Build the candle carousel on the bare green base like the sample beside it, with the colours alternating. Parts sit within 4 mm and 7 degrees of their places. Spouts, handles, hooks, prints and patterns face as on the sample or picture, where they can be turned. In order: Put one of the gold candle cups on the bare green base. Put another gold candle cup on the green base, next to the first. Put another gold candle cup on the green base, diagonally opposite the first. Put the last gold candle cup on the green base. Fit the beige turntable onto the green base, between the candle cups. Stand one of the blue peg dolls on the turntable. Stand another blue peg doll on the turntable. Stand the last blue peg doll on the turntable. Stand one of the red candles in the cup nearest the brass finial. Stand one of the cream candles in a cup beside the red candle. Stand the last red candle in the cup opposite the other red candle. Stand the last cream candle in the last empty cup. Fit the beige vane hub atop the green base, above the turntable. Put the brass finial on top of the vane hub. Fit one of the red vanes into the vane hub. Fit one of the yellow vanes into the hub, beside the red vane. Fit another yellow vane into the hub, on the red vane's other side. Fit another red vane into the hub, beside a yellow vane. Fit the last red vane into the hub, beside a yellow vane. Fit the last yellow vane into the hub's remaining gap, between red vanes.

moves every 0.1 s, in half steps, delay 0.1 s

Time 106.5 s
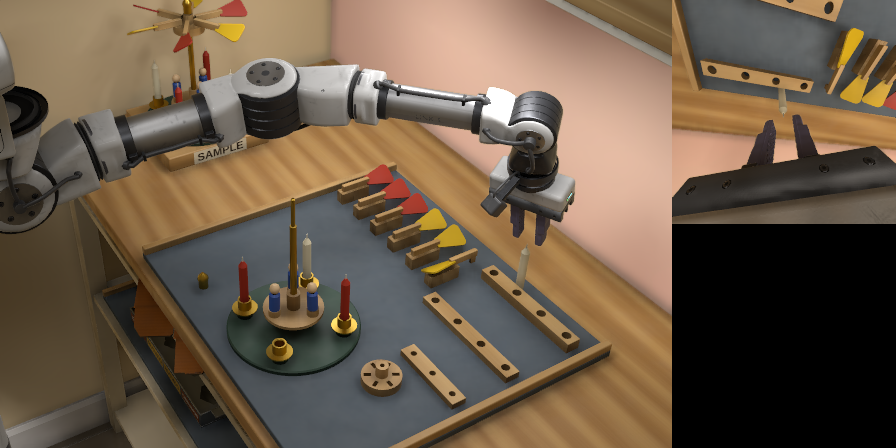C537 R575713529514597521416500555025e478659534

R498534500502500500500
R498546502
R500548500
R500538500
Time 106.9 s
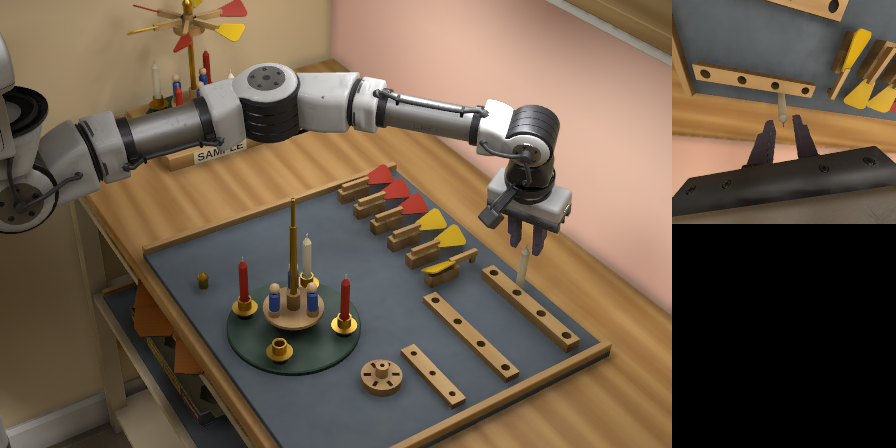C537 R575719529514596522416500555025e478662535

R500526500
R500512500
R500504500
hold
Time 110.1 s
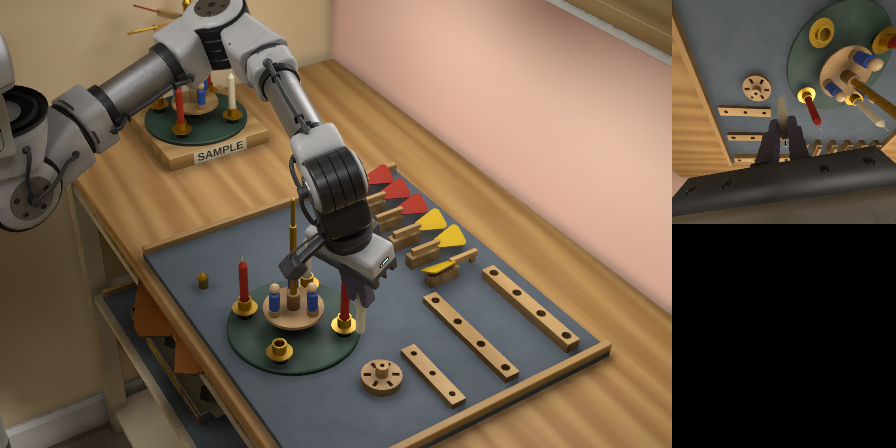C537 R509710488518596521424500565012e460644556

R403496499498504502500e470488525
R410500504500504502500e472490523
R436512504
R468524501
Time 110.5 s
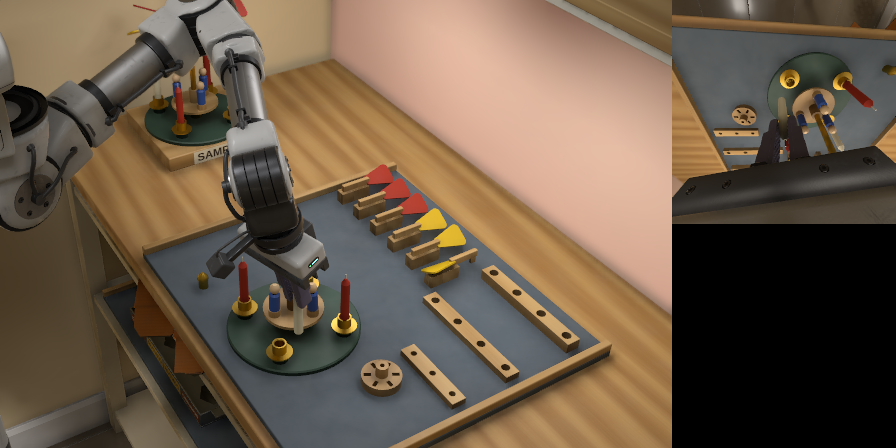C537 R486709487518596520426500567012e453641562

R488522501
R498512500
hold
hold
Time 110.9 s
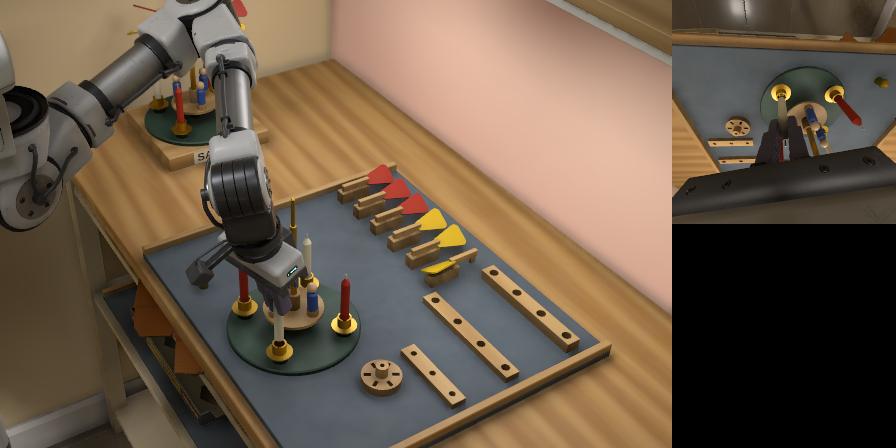C537 R483713487517596520426500567012e453642562

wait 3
R500502500
R500506502500502498500
R500510502
R500512502
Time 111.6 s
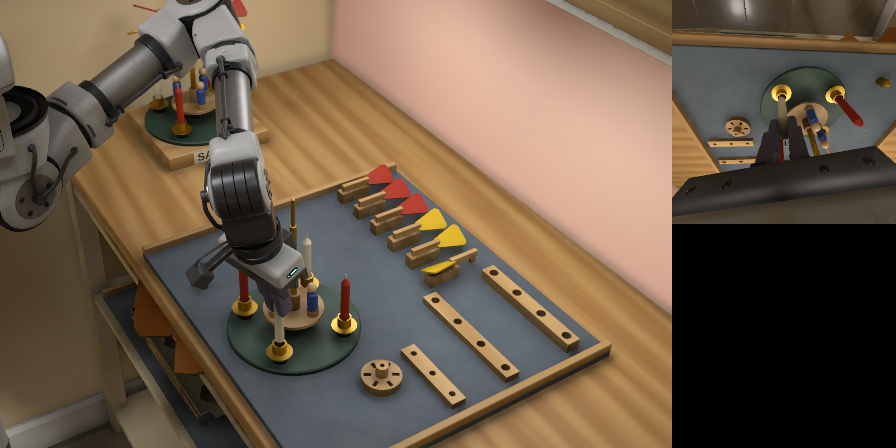C537 R483714487518596519426500568012e453643563

R500510500
R500510498
R500510498
R500512500
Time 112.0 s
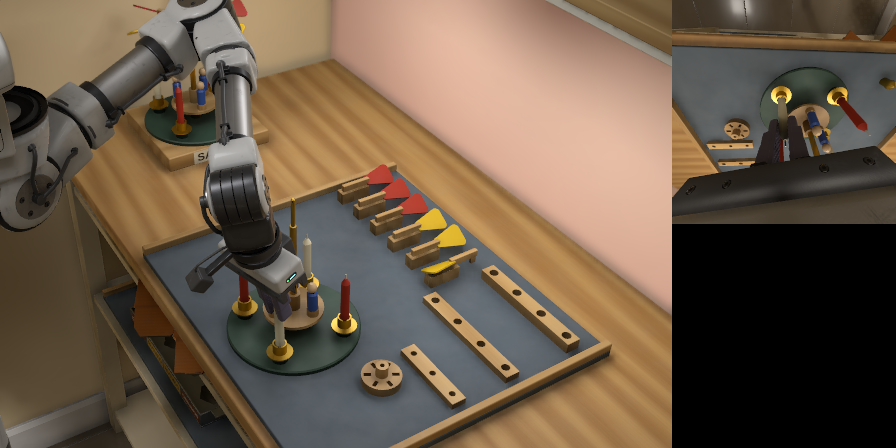C537 R483716487519596519427501568012e454644562

R500514500
R502514500
R502516500
R500516502
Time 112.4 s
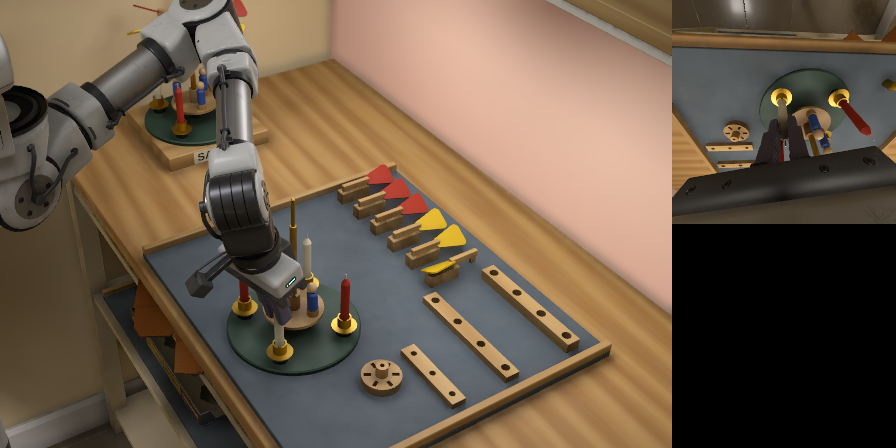C537 R483718487519596520427500568012e455645562

R500514502
hold
hold
R500504500
R500502500500500502510
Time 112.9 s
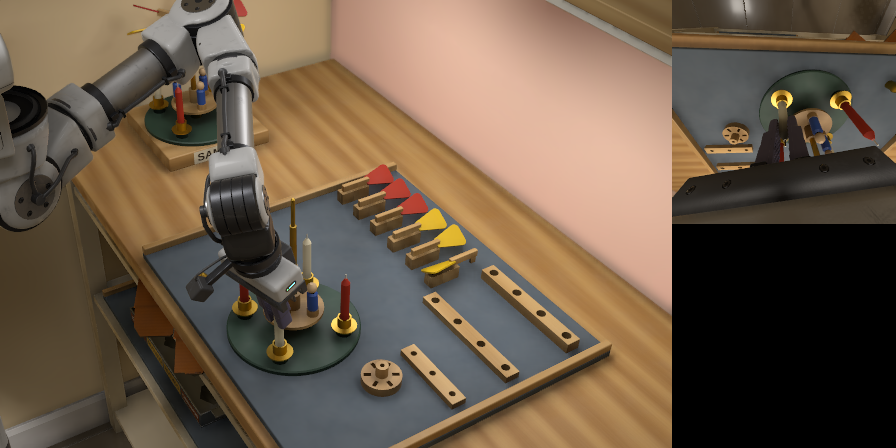C537 R483719487519596519427501568012e455645562

R500500500
hold
hold
hold
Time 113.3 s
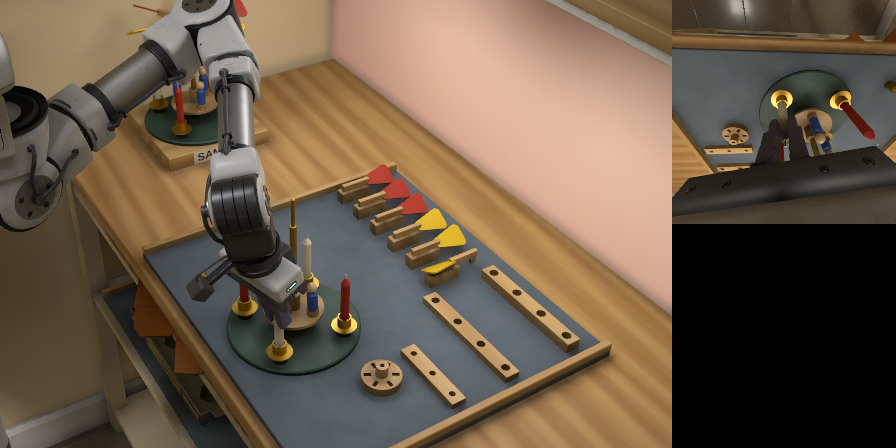C537 R483719487518596520427500568014e455646562

hold
R502498500
R500484500
R500466500e490480501
R500456500e486474501
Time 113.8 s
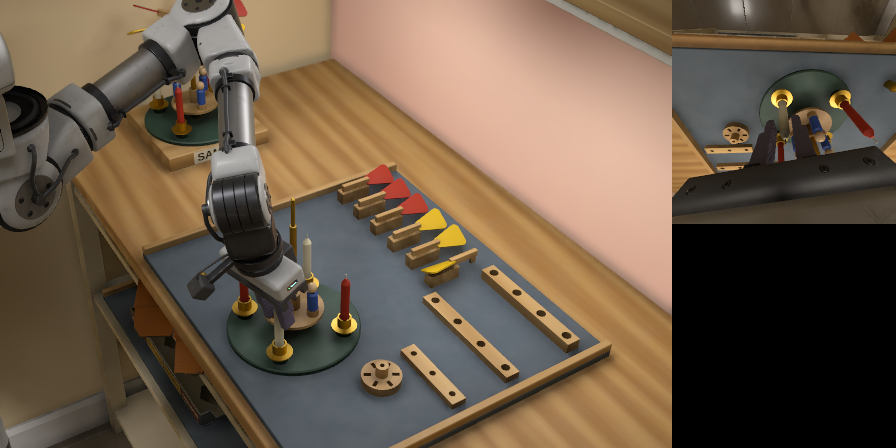C537 R483718487518596519427500568022e455645562

R504456500e488478501
R522466494496500502500e498492498
R545482488493500507504e512508495
R567512484489500511500e527530490
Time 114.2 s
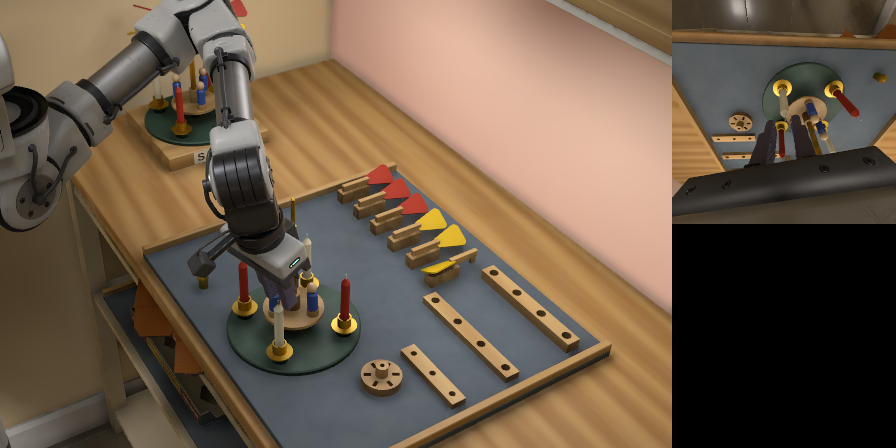C537 R485709487518597518427500568022e453641562

R581538481487500513506e537546485
R586550478487500511500e540552480
R586550478487500511500e542552474
R584550478487500511503e540552472
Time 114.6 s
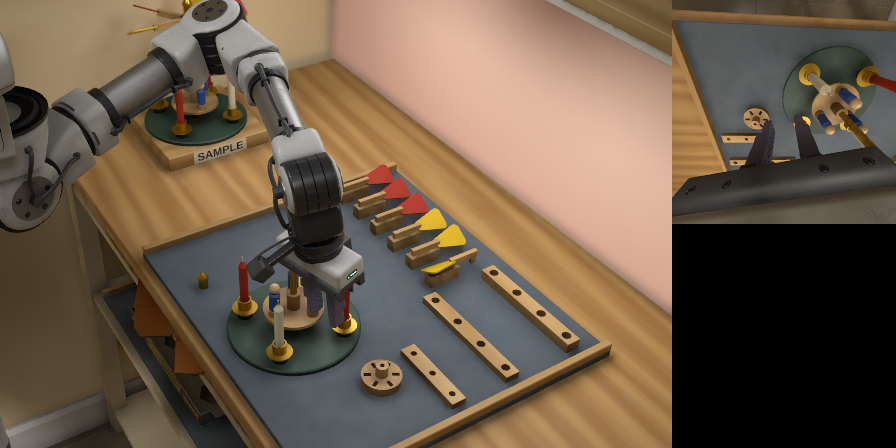C537 R502715483508599510426500568028e460649559

R579550481487500509500e536554473
R555548487491500507500e524542480
R528542493
R510526497498500500500
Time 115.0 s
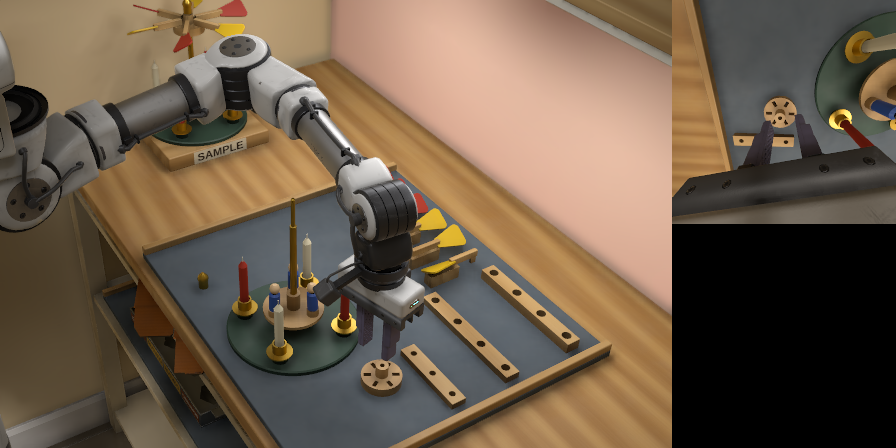C537 R518725479500600501426500568031e468660553

R502512500
hold
hold
hold
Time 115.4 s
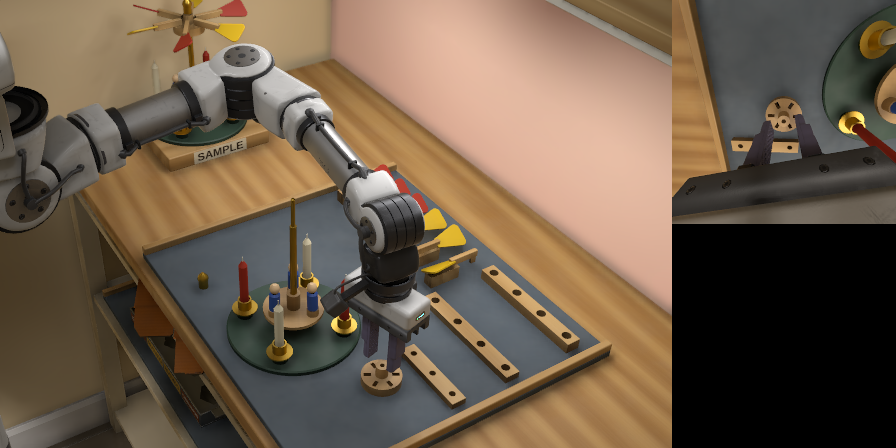C537 R519729479500600500426500568031e468663553

hold
hold
R502516500
R502530500
R500532500
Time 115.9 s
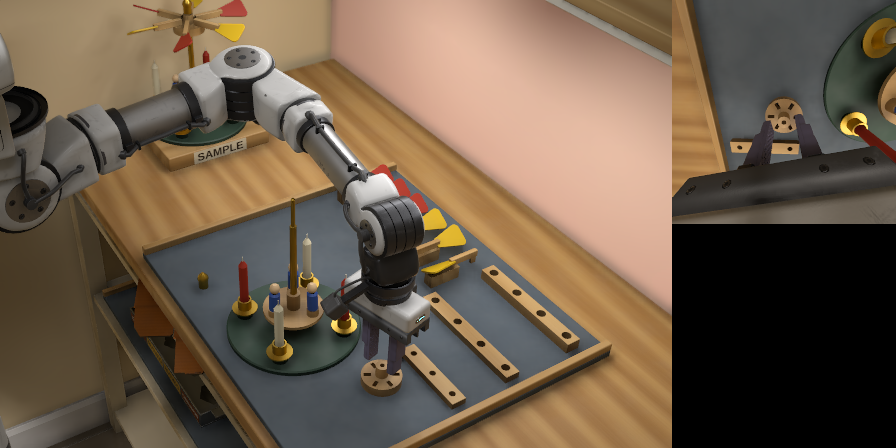C537 R519731479500600500426500568031e468663552

R500524500
R500512498
hold
hold
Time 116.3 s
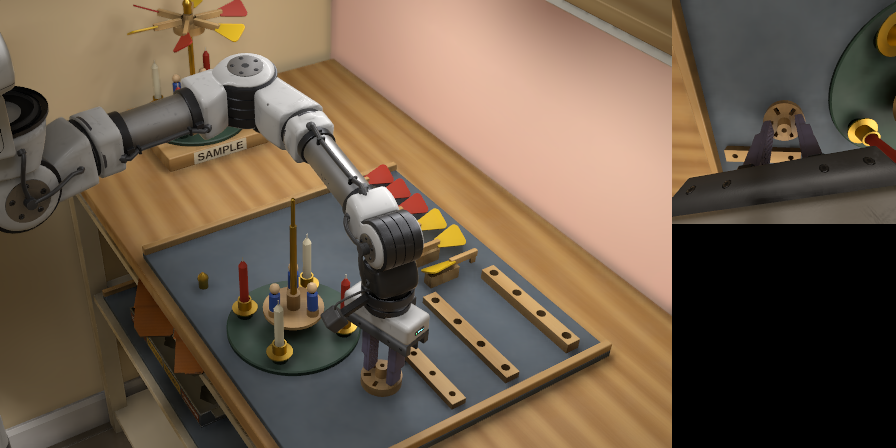C537 R519736479500600500426500568031e469666552

R500500500500500500469
hold
hold
hold
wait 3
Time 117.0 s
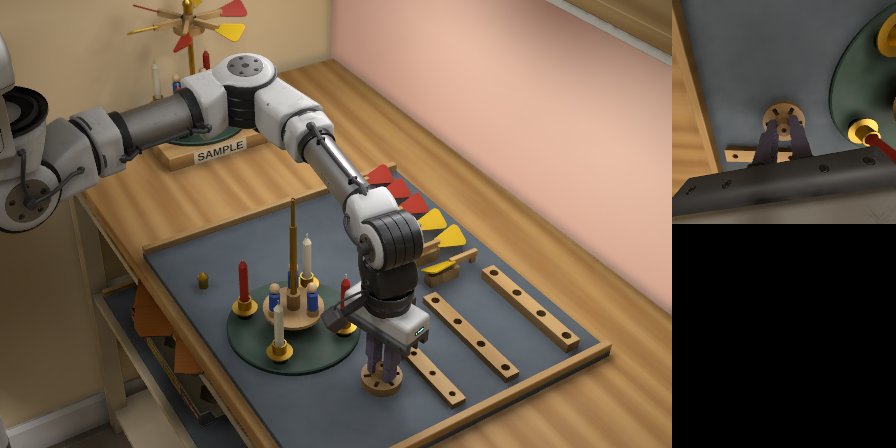C537 R519736479500600500426500568017e469666552

hold
R498478502e498480500
R496454504
R485426511
R474410520
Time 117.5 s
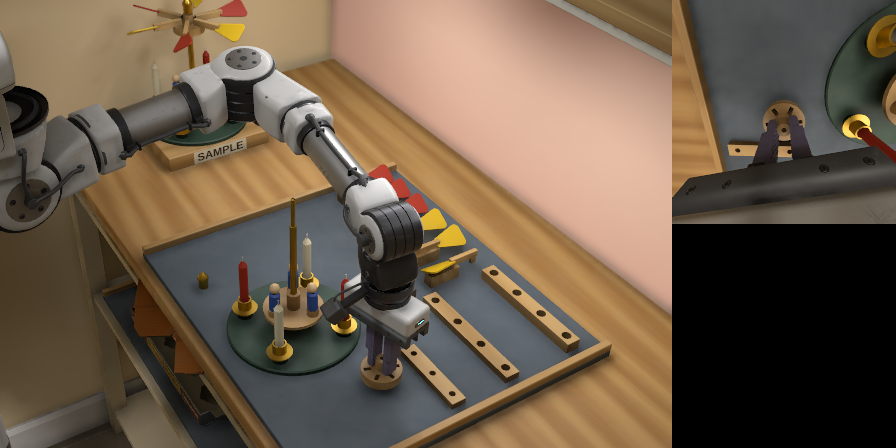C537 R519731479500600500426500568016e468663553

R464402525500500500500e465450531
R461402530e461444530
R459404532500500500500e458448528
R461404532e458454526
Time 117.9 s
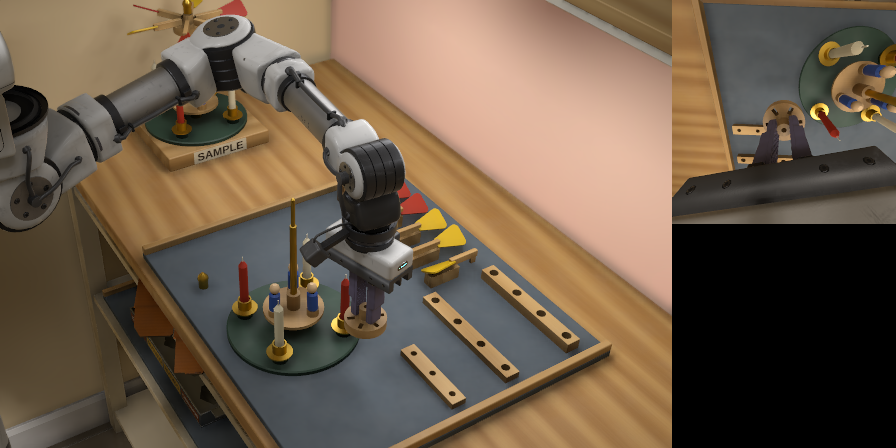C537 R511710484501600500426501568016e461652559

R461404530e458458524
R459404530e458458520
R459404530e457460518
R462408529e459464516
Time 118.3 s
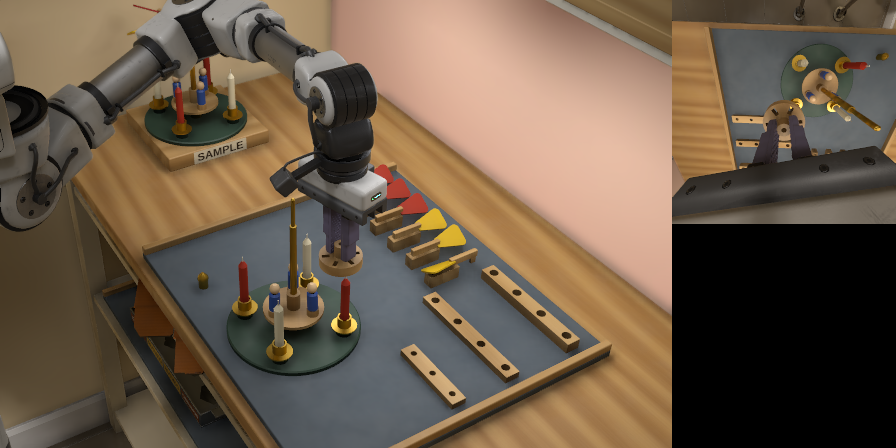C537 R503689491501600500426501568016e451643564

R470430525e467474513
R478458518e475484510
R489484511
R496502504498500500500
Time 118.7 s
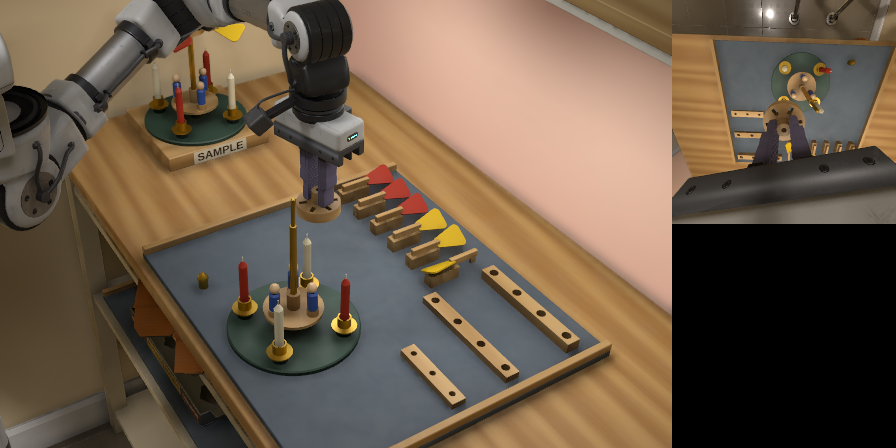C537 R495673497501600500426501568016e443637567

R500506500498500500500
hold
hold
hold
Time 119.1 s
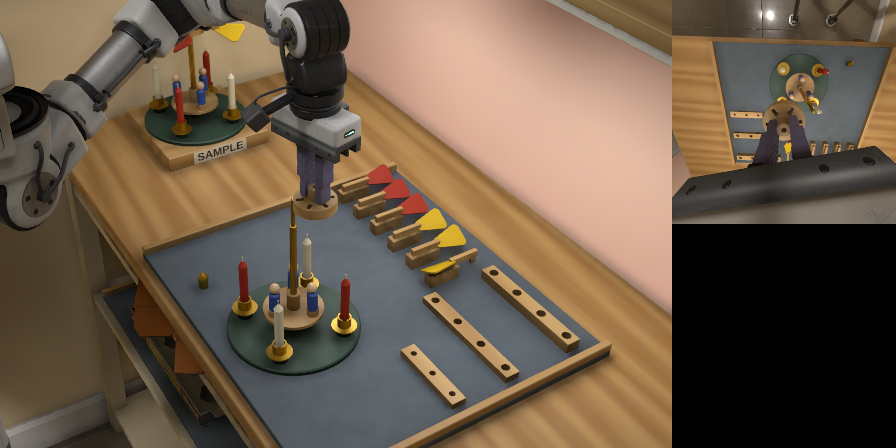C537 R495674497501600499426501568016e443637568

hold
R489500513
R478500526500502502500
R469502535e466506525
R467504537502502502500
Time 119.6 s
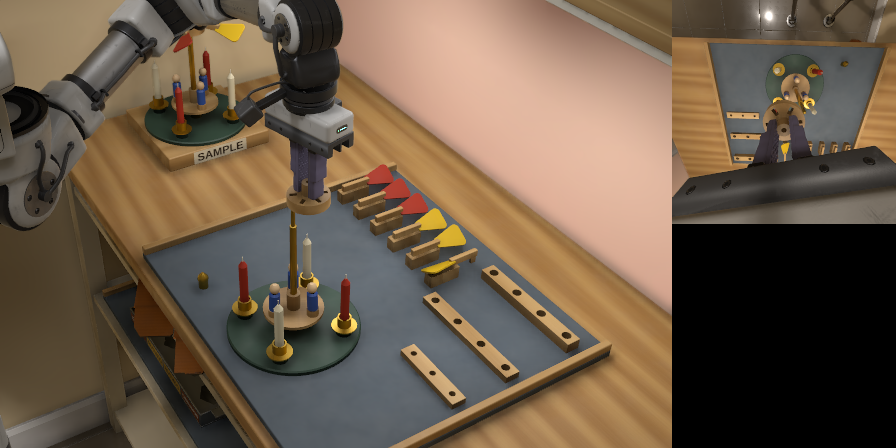C537 R491674502500600499427501568016e439639571

R476508528
R487512515
R496512504
R500510500
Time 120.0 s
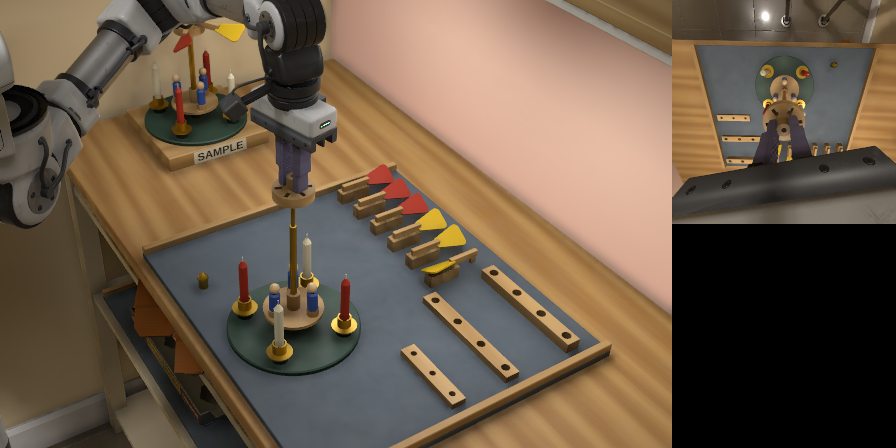C537 R487676506500600500427500569016e435640574

R500508500
R500508500
hold
hold
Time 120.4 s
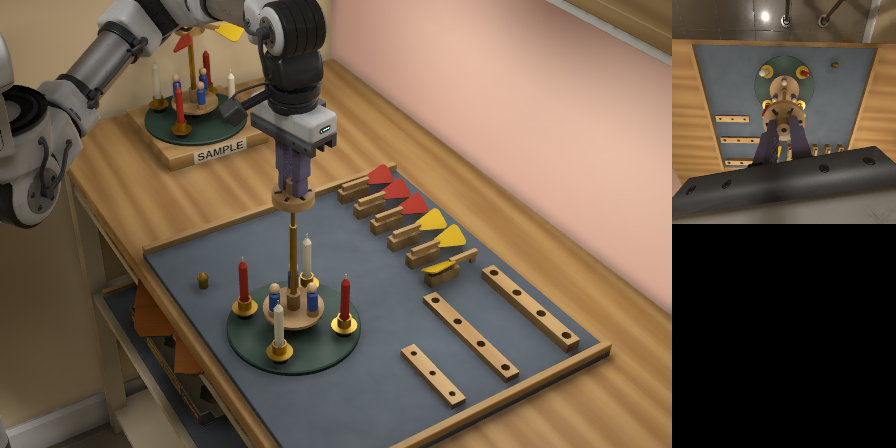C537 R487678506500600500427500569016e435641575

hold
R500514500
R500526500
R500534500e497512506
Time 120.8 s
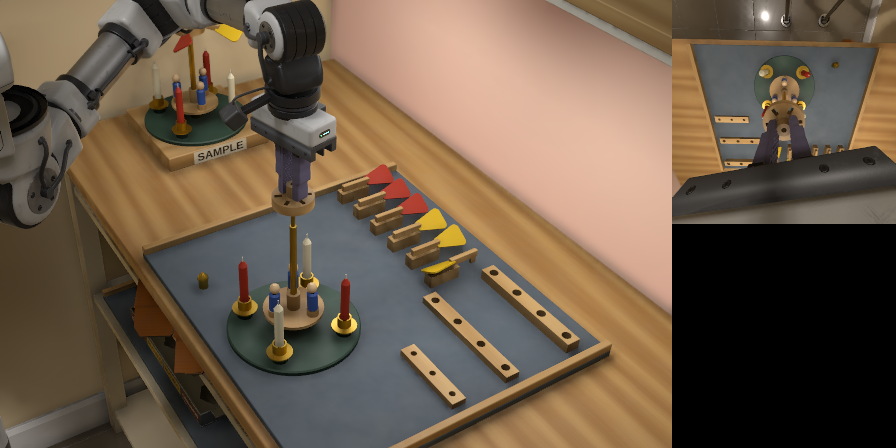C537 R487680506500600500427500569016e435642575

R500532500e498512504
R500528500e498510504
R502524500
R502518502
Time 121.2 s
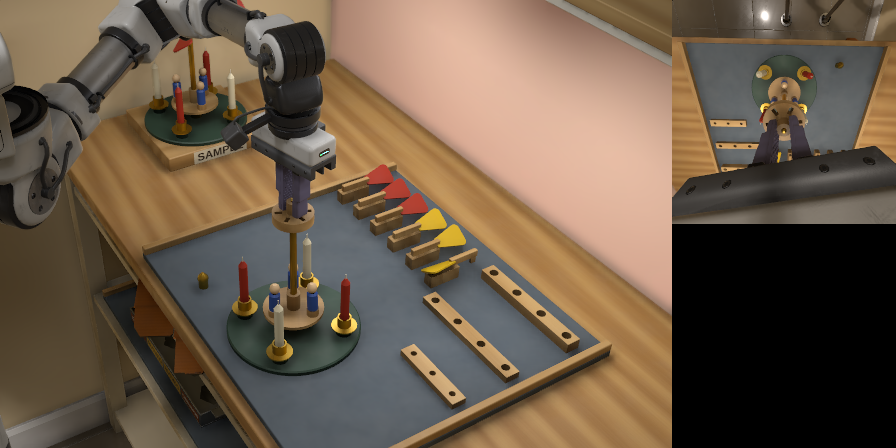C537 R487686506500600500427500569016e435645576

R500514502
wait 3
R500502500500500500511
R500500500
hold
hold
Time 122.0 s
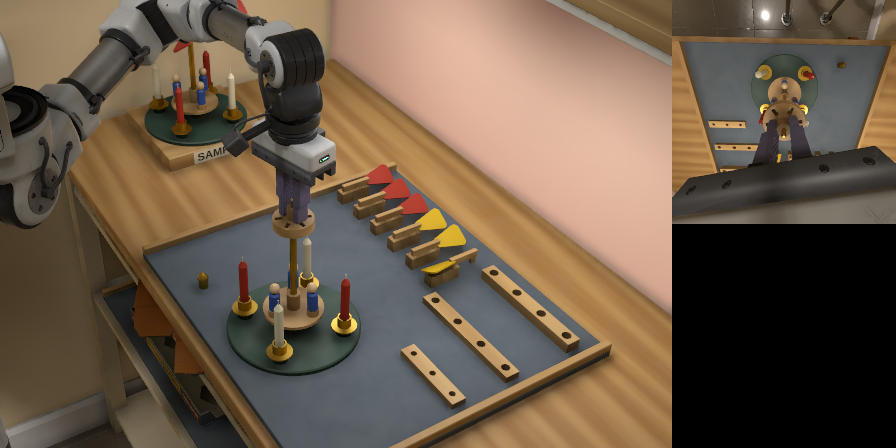C537 R487688506500600500427500569016e435646576

hold
hold
R500498500
R500484500
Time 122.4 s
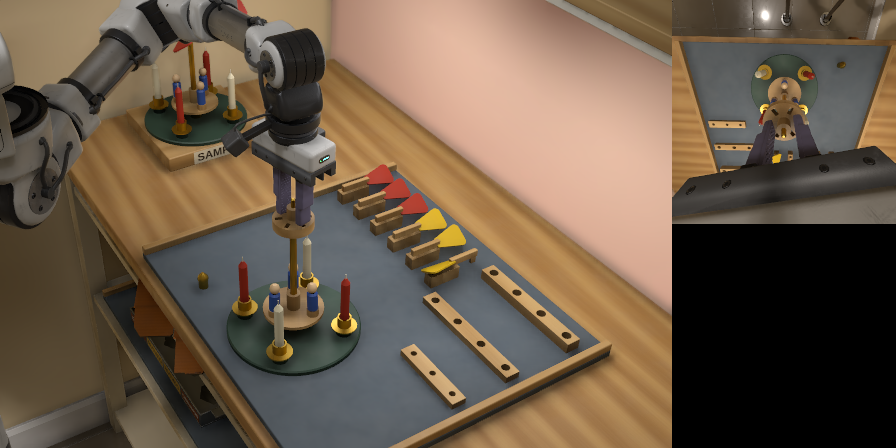C537 R487688506500600500427500569027e435646576

R500466500
R496454500
R490456499498502502500e493478495
R462490497496502504500e479498510
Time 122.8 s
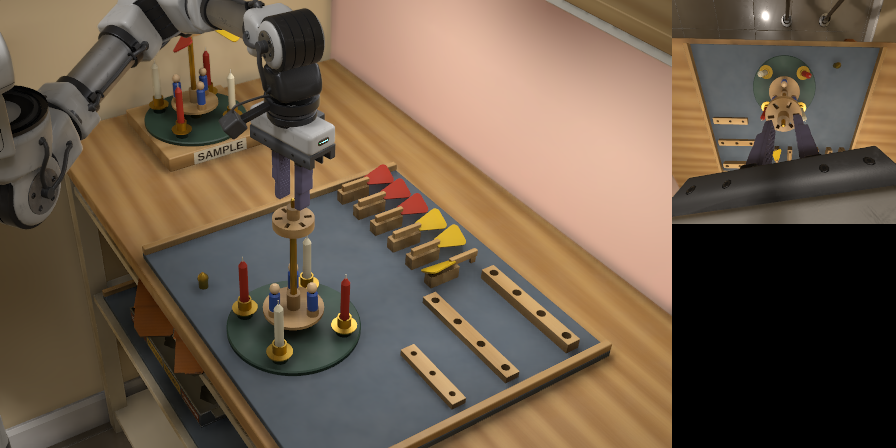C537 R487681506500600500427500569027e435644576

R432530498493502507500e462524526
R418556501491504509500e453544534
R418564505491504509500e449552535
R425568517491504509500e443562533
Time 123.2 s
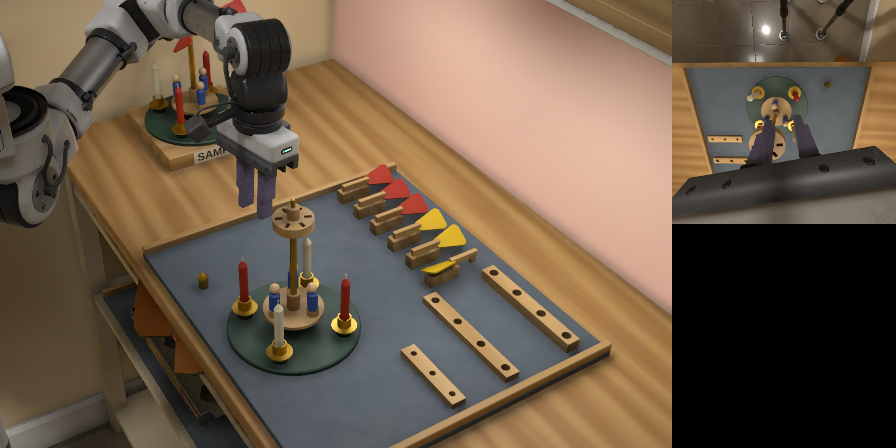C537 R472688505495600494429500571027e428647580

R430570530491504511500e431566532
R440570546491504511500
R451568557493504509500e408566524
R460568564493504509500e399532513
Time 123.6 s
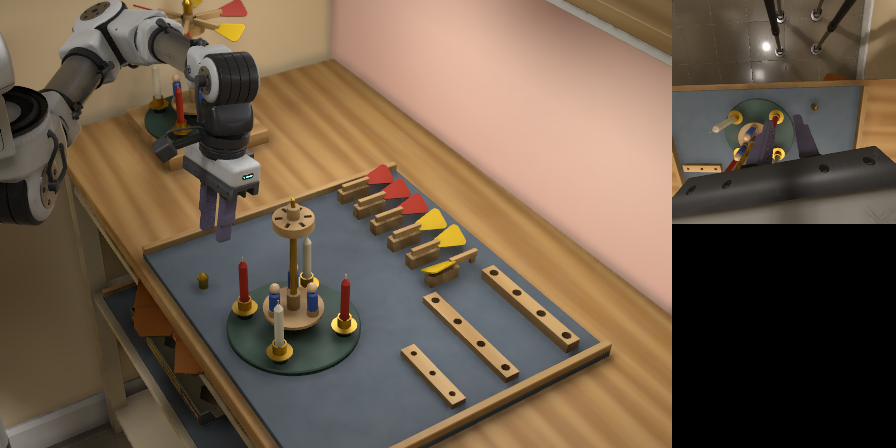C537 R458703513487598488431500573027e412662587

R466570563493504509500e404530507
R473578553495504507500e426544503
R482584540496502504500
R490570521
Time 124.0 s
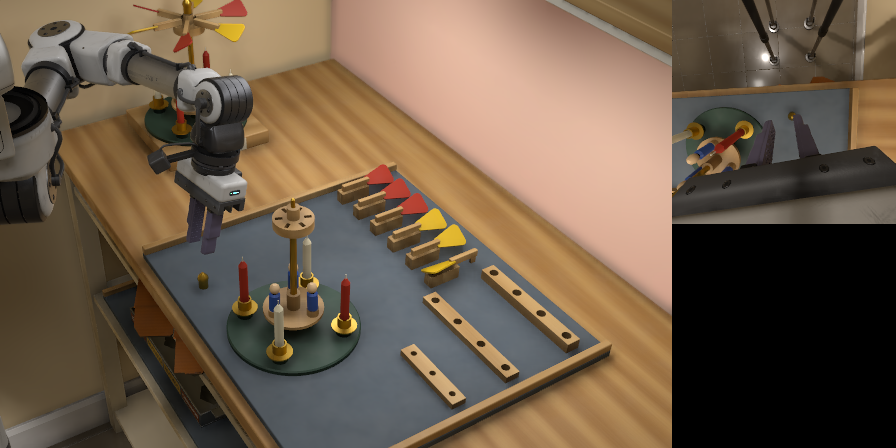C537 R451720525481597483433501575027e392672589

R497550508
R500528502
R500514500
hold
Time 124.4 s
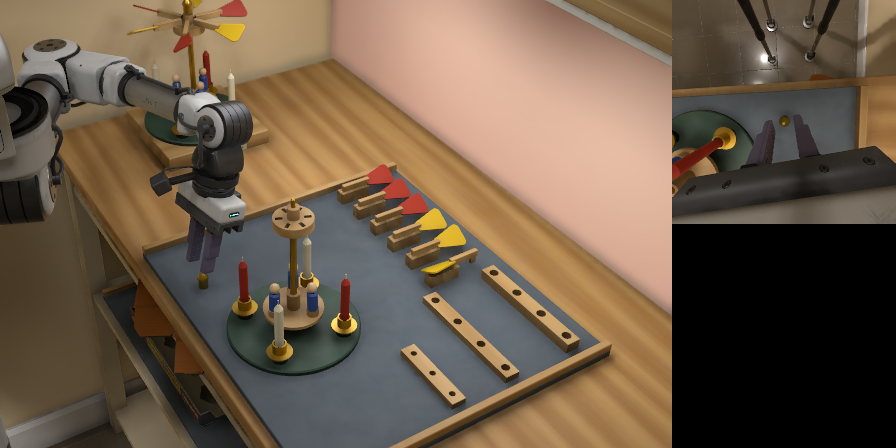C537 R450729527481597482433501575027e388679589

R500500500
hold
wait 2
R500512498
R500524496500500502500
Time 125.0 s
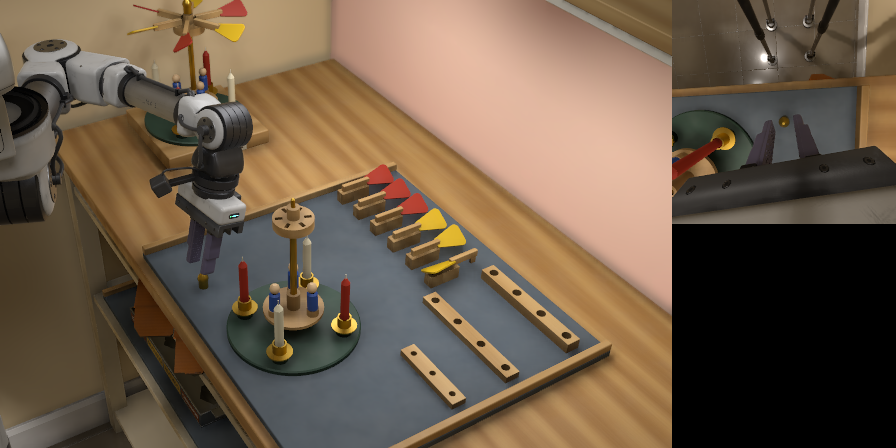C537 R450730527481597483433500575027e388679589

R502530498e506506499
R502530500
R500526500
R500520500
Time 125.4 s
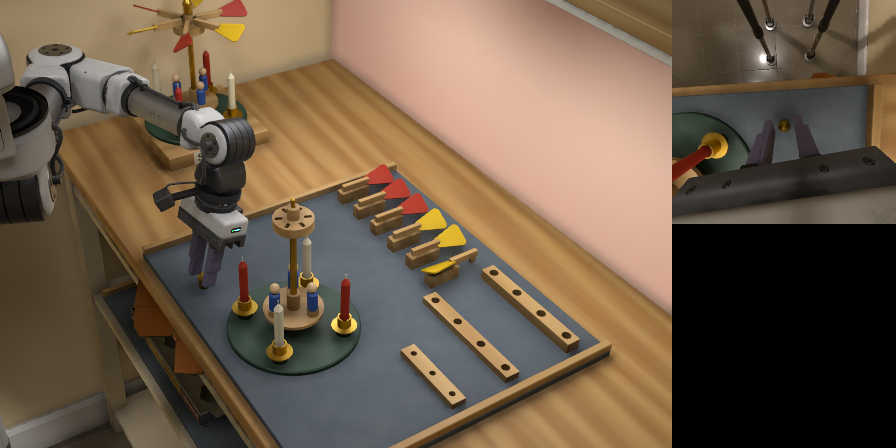C537 R450736526480596483433500575027e389681589

R500510500
hold
hold
R500500500502500500473
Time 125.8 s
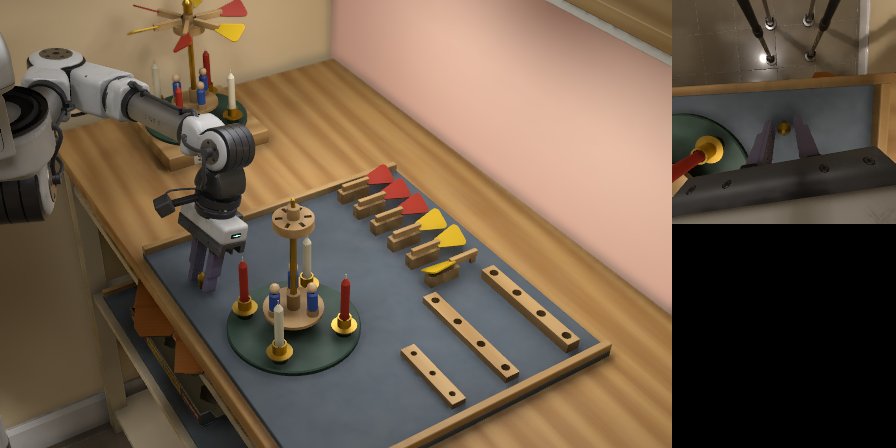C537 R450738526480596483433500575027e388683588

hold
hold
hold
hold
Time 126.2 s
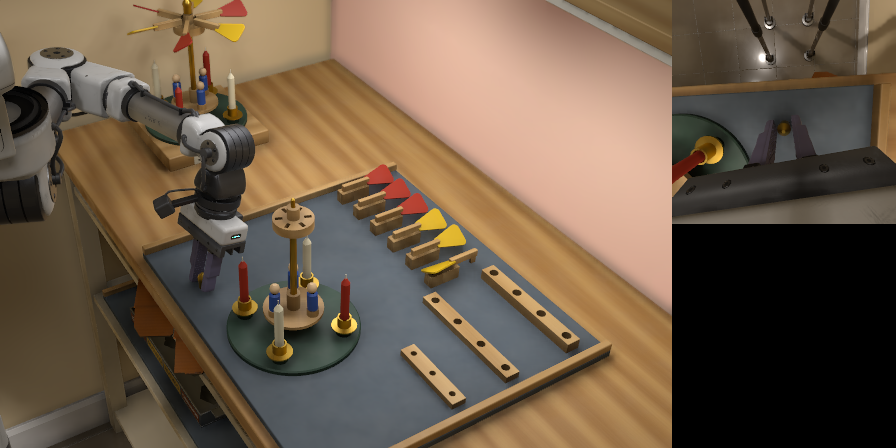C537 R450738526480597483433499575017e389683588

hold
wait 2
R500480500
R502458500
R510434499
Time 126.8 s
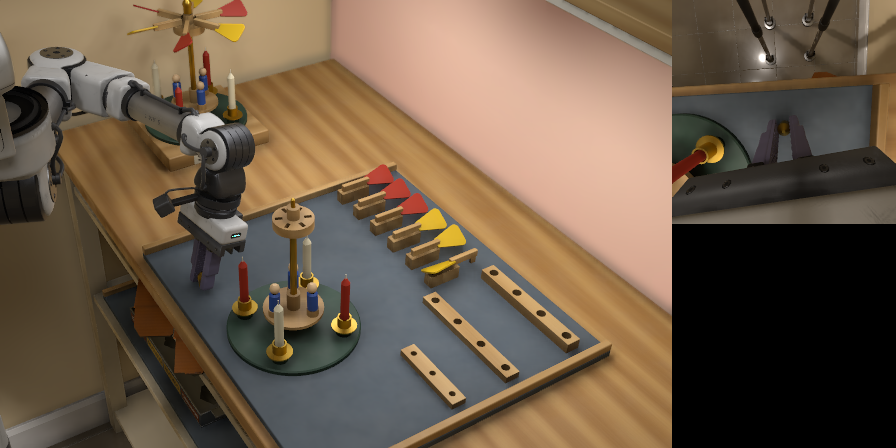C537 R450736526481597483433499575017e389682588

R520414496498500500500e528456503
R534408495498498500500e541448504
R546412494
R557418491500496500500
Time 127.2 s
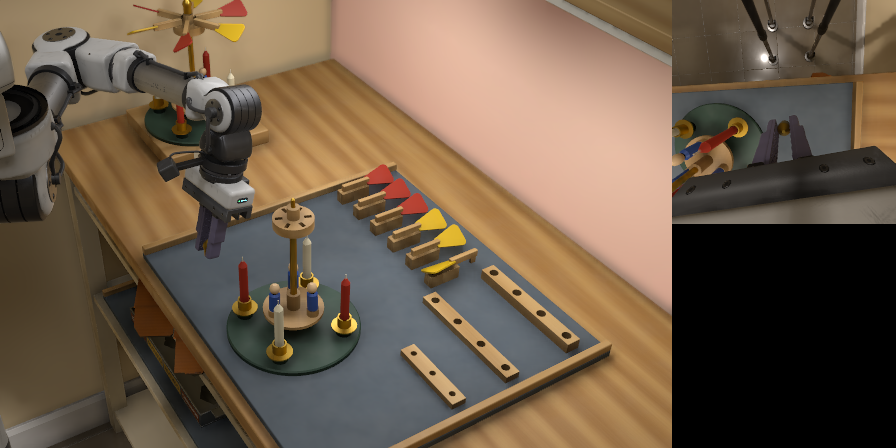C537 R454719526481597483433500574017e394673589

R565424490500496500500e568448494
R569426490498496500500e565430486
R569426488500496500500e553416483
R567426482500494498500e556428477
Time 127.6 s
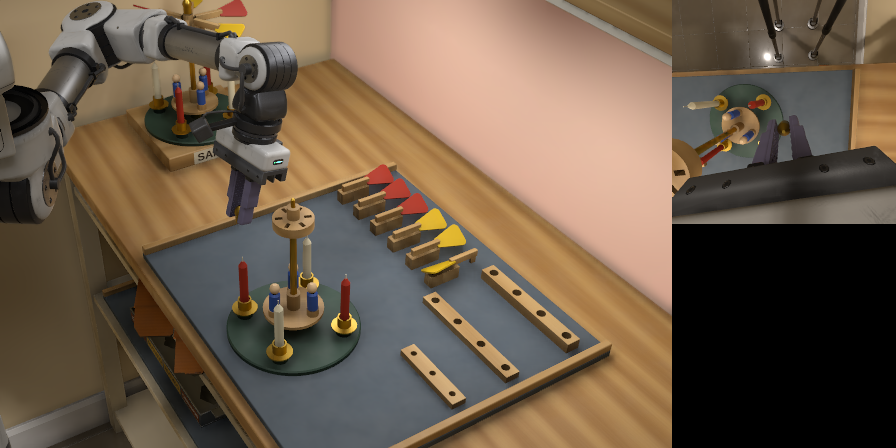C537 R470700524481596482431500572017e412656587

R562424476500494498500e558446475
R555424467500496500500e562452470
R548428455500496500500e559452467
R533434439500496500500e553454465
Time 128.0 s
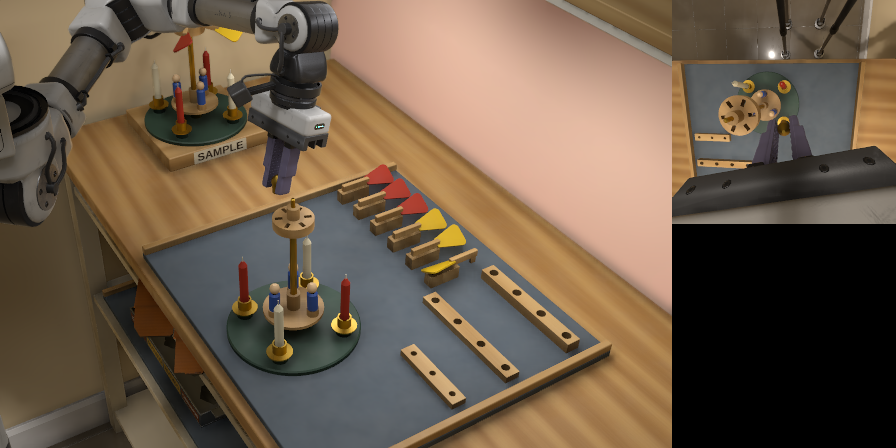C537 R482686519482597482428500570017e422647582

R516446432500496500500e551474469
R507476449
R503506472
R501514488
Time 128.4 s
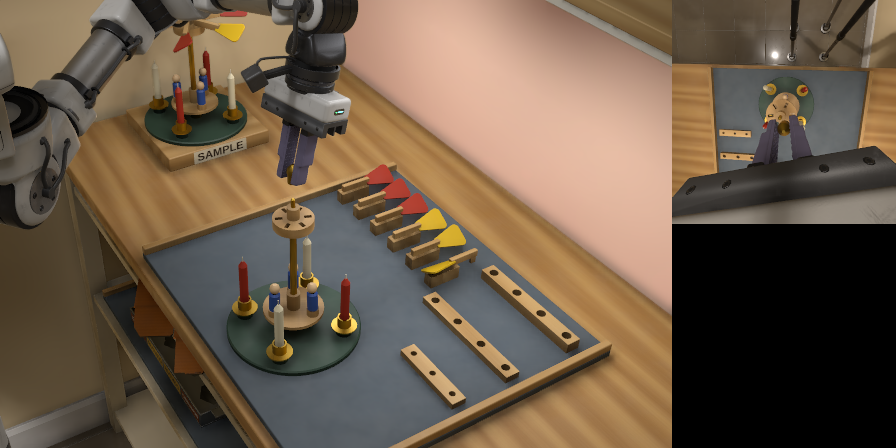C537 R487675507482597482427499568017e432641575

R500510496
hold
hold
hold
